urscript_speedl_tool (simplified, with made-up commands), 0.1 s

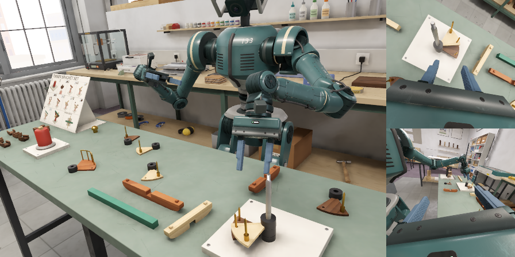R -122 223 1180, 65 7 -75, -69 -36 -63, 110. L 116 345 617, -20 87 -46, -91 0 40, 54. Base. Camera 498, -3 35 94, 100 8 0

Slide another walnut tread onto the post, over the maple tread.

right: speedl(in_tool([0.000, 0.000, 0.000, 0.00, 0.00, 0.00]), a=5)
right: rq_move(0)
left: speedl(in_tool([-0.097, 0.186, -0.018, -0.35, 0.02, 0.66]), a=5)
left: rq_move(130)
set_base([0.000, 0.000, 0.00])
